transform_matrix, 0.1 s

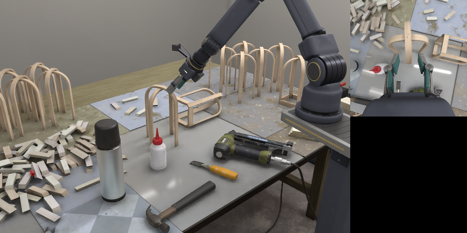R 563 239 253, 57 29 -77, 47 -88 1, 46. Camera -546 820 736, 80 -42 -44, -47 -88 -1
matrix: 0.671 0.470 0.573 0.563 0.369 -0.882 0.293 0.239 0.643 0.015 -0.766 0.253; gripper: 0.046

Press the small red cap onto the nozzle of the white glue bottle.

matrix: 0.577 0.469 0.669 0.548 0.316 -0.883 0.346 0.231 0.753 0.012 -0.658 0.243
